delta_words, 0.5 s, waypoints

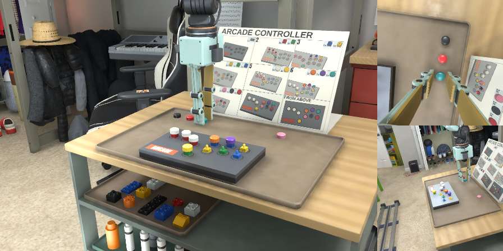R 31 387 1086, 0 100 0, 56 0 83, 35. Camera 418, -1 36 93, 100 4 0

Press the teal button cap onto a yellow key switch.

R right 0 close 35
